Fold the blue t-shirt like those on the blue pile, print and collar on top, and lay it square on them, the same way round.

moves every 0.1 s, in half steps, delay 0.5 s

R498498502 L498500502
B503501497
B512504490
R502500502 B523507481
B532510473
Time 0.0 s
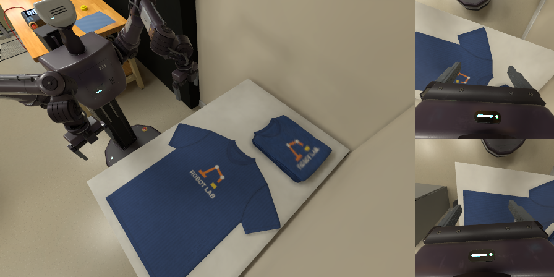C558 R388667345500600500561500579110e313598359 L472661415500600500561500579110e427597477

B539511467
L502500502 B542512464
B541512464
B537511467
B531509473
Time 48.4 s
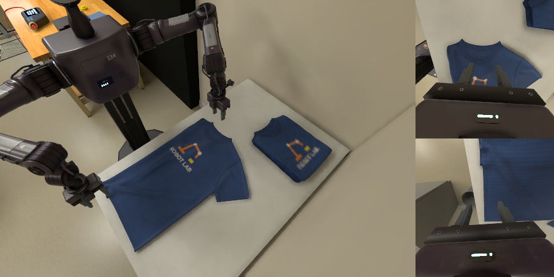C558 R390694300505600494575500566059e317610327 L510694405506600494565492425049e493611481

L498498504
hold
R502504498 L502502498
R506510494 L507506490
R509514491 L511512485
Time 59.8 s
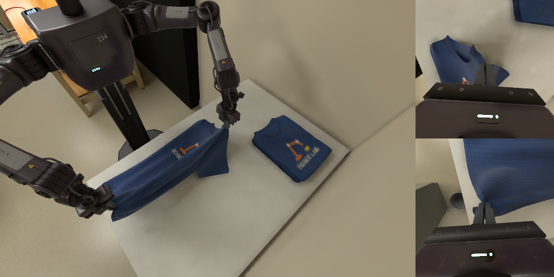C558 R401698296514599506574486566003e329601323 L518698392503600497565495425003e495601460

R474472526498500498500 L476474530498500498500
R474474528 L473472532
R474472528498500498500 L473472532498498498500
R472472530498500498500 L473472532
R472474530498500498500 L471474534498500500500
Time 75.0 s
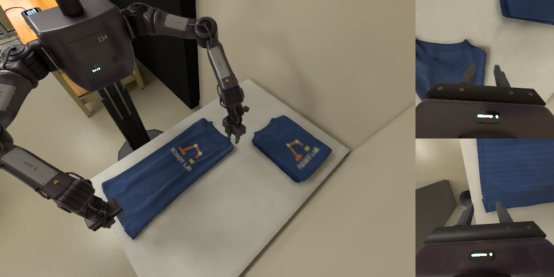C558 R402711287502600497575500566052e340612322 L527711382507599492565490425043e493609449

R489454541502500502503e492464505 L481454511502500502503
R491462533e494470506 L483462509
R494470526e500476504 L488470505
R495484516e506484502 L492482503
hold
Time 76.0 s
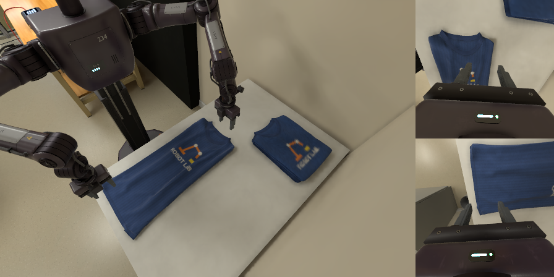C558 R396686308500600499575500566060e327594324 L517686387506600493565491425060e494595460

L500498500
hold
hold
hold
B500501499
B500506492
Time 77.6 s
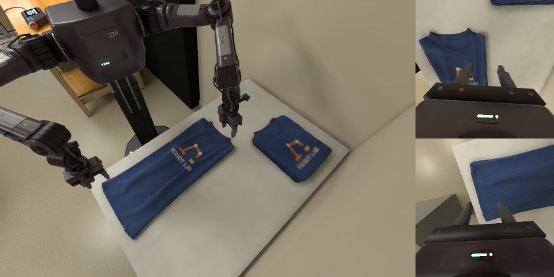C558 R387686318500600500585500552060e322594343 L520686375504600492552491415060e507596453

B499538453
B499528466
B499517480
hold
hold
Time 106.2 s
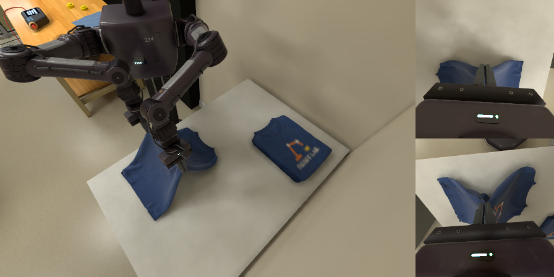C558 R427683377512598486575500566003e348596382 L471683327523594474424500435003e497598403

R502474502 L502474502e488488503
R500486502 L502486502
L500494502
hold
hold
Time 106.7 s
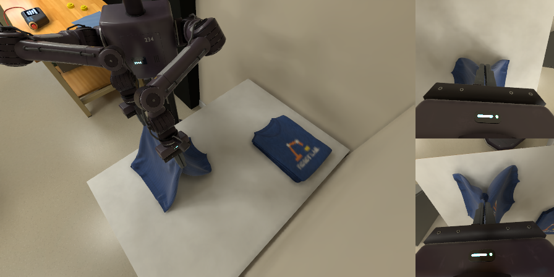C558 R427671377513598486575500566003e347586387 L471670327523594474424500435003e495590406

hold
hold
hold
hold
hold
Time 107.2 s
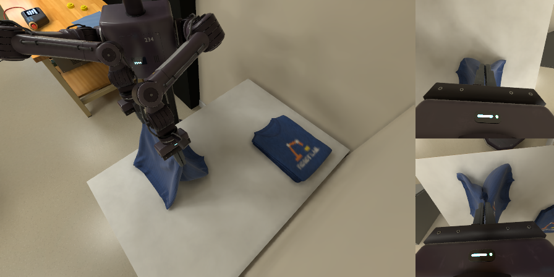C558 R427668377512598486575500566003e346584389 L471667327523594474424500435003e494587407

hold
hold
hold
hold
hold
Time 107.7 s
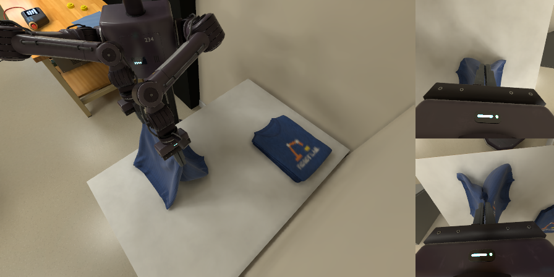C558 R427668377512598486575500566003e346584389 L471667327523594474424500435003e494587407

R500490504 L500490504
R500480504 L500480504
R502474504 L500474504e486484505
R502470502 L500470504e481478507
R500464502e499476516 L500464502e483482507
R500460502e498468524 L502460502
R500458502e498472522 L502458504
R502458504e499480516 L500456504e481482507
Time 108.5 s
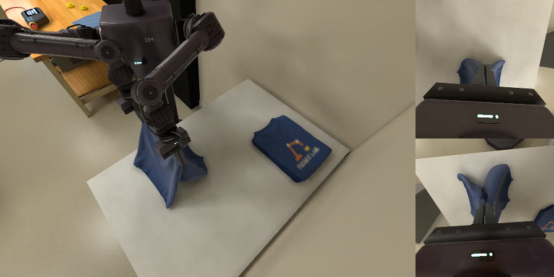C558 R427666377512598486575500566003e346583389 L471665327523594474424500434003e494586407

R502458504e500476520 L500458502e475478510
R500458502e500470526 L500456502e477482508
R500458502e500474524 L500458504e482488505
R500460504 L502460504
R500464504 L502464502
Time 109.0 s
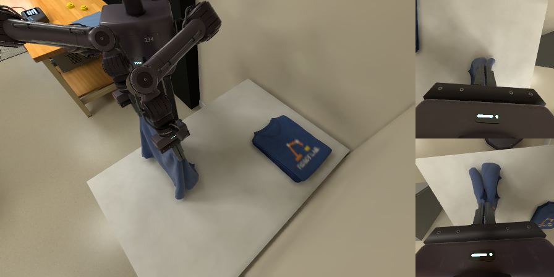C558 R427655377512598486575500566003e345577394 L471654327523594474424500434003e491581410

R502466502e503482518 L502468504e480492504
R502474502e504480522 L502474504e479490506
R500480504e503484516 L500480504e482492505
R500486504e502492506 L500488504
Re502498500
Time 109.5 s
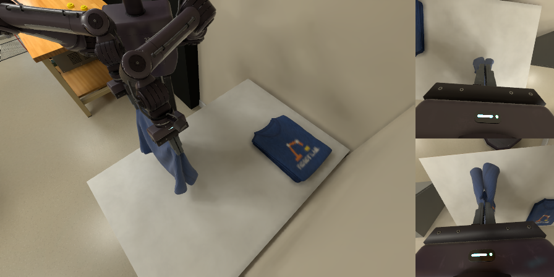C558 R427644377512598486575500566003e345570400 L471643327523594474424500435003e487575413

hold
R502500500
hold
hold
hold
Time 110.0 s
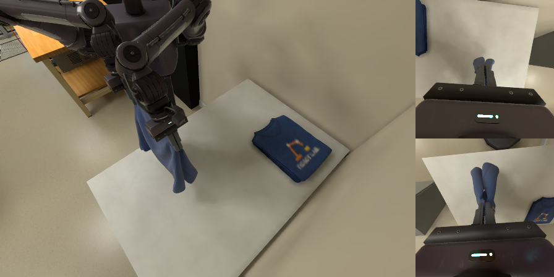C558 R427639377512598486575500566003e345566405 L471638327523594474424500435003e483572416

hold
hold
hold
hold
hold
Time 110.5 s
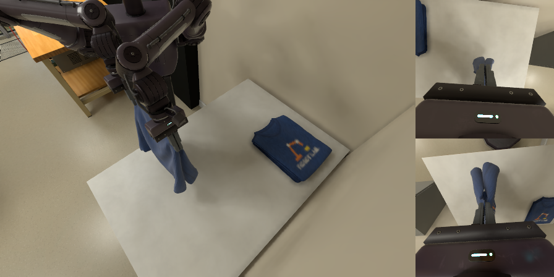C558 R427639377512598486575500566003e345566405 L471638327523594474424500434003e483572416

hold
hold
hold
hold
hold
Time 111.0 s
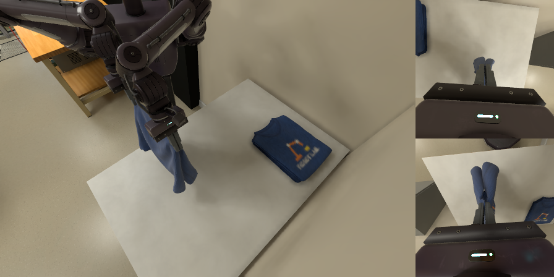C558 R427639377512598486575500566003e345566405 L471638327523594474424500434003e484572416

hold
hold
hold
hold
hold
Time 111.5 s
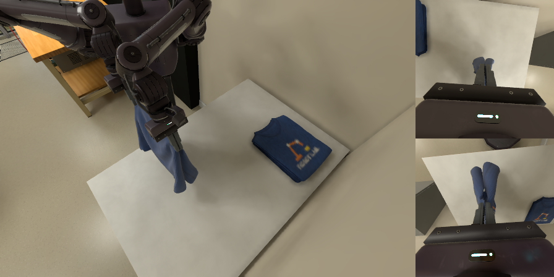C558 R427639377512598486575500566003e345566405 L471638327523594474424500434003e484572416

hold
hold
hold
hold
B499498501
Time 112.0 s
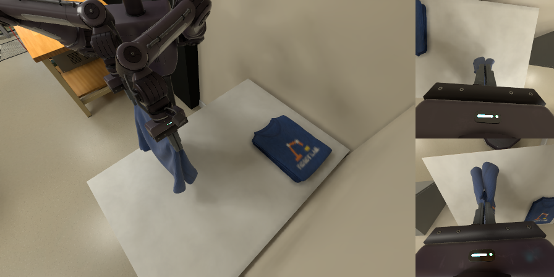C558 R427639377512598486575500566003e345566405 L471638327523594474424500434003e484572416

B496492508
B492483520
B487472533
B482462544
B479453553
B476447559
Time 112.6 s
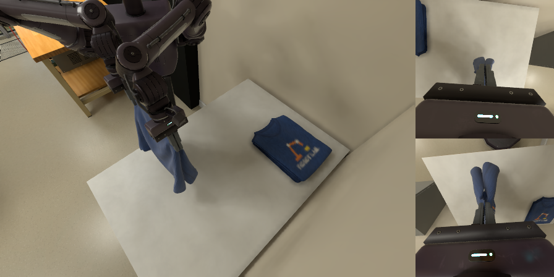C558 R427639377512598486575500566003e345566405 L471638327523594474425500434003e483572416

B475443564
B475442566
B475443566
B476446563
B478450557
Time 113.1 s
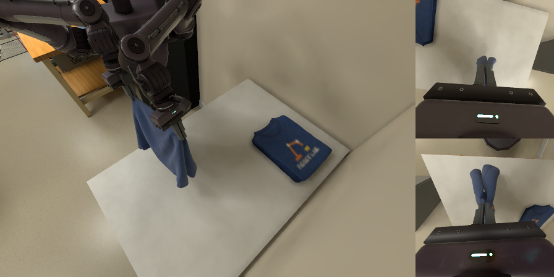C558 R423639383514598487566500575003e337566399 L474638340526594477434500425003e473572429

B481457549
B485467539
B489476528
B493487515
hold
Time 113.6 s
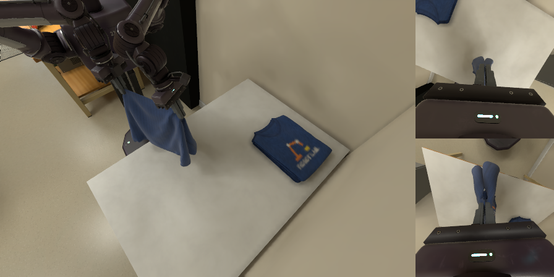C558 R412639392517598491545500589003e326566387 L471638363531594484455500411003e450572449

hold
hold
hold
hold
hold
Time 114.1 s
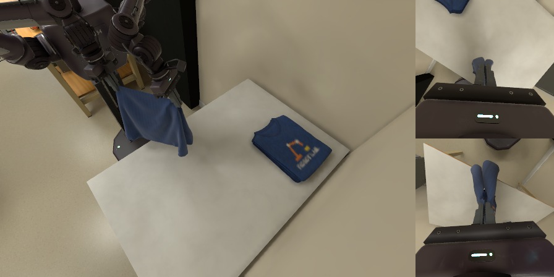C558 R405639396518598494533500594003e321566379 L468638374533594489467500406003e436572457

hold
hold
hold
hold
hold
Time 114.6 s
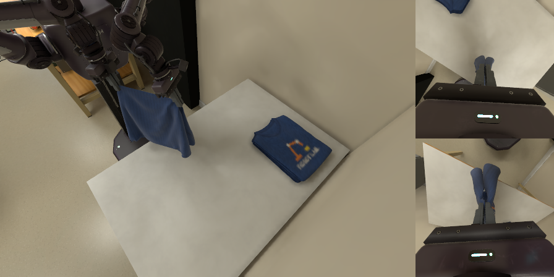C558 R406639396518598494533500594003e321566379 L469638374533594489467500406003e436572458

hold
hold
hold
hold
hold
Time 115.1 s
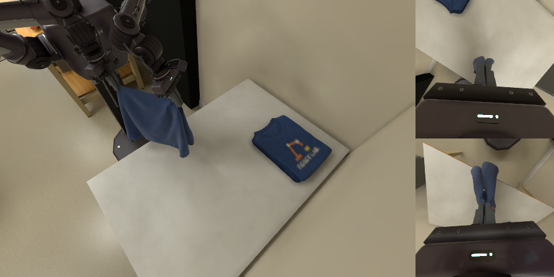C558 R406639396518598494533500594003e321566379 L469638374533594489467500406003e435572457

hold
hold
L498498504
hold
hold
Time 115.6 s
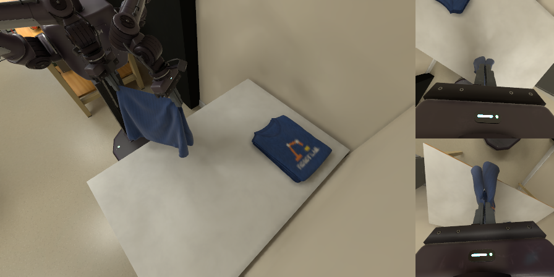C558 R406639396518598494533500594003e321566379 L469638374533594489467500406003e435572458

hold
hold
hold
hold
hold
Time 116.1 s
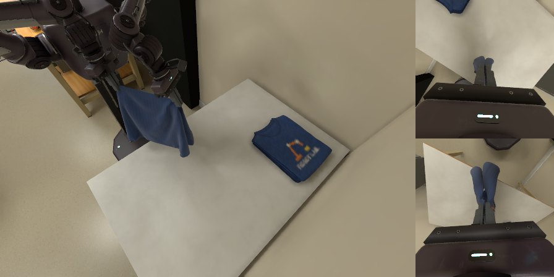C558 R406639396518598494533500594003e321566379 L469638374533594489467500406003e435572458

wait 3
R494500502500496500500 L497500512500496500500
R488500501500492500500 L494500520500492500500
R484500501500488500500 L492500525500488500500
R482500501500486500500 L490500529500486500500e499490510
R480502498500484500500 L489502535500484500500e495486514
R478502498500482500500 L489502539500482500500e499488514
R478504498500480500500 L487502541500480500500e499488514
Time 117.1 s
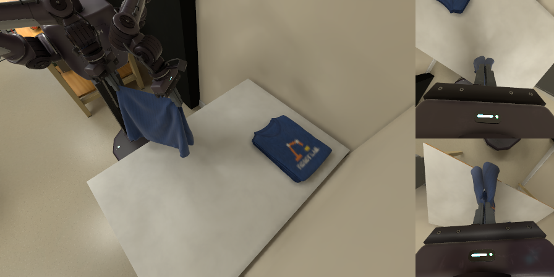C558 R405639396518598494532500595003e320566379 L469638375533594489468500405003e436572458

R478504496500480500500 L485502543500478500500e495486516
R476504496500478500500 L482504547500478500500e497488518
R476502496500476500500 L478504548500478500500e495486518
R478502496498476500500 L476504550500476500500e491484517
R478504496498476500500 L478502552500474502500e488482519
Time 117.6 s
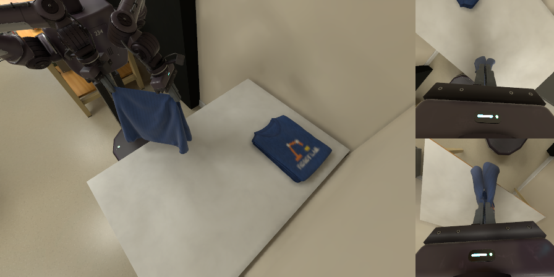C558 R401640395518598497518500598003e314568377 L466639383534594493481500402003e436568463

R478504496500474500500 L476504554502474502500e488482519
R480504494500474500500 L474504554502474500500e495488518
R482504495500474500500 L470506554500474500500e497490518
R484504497500474500500 L470504554500474500500e490486521
R486504497500476500500 L470504554502474502500e491488517
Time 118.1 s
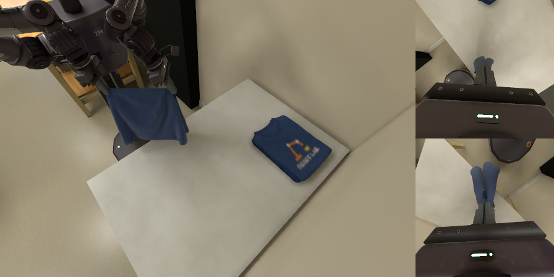C558 R395641393519598500499500600003e307570376 L462640394535594499500499400003e435563470

R486504497498476500500 L468504552502474502500e499492516
R488502497498476500500 L468504548500476500500e497492518
R490504497500476502500 L468504548500476500500e490490519
R492504499500476500500 L468504546500476500500e493492515
R492502501500478500500 L469504542500478500500
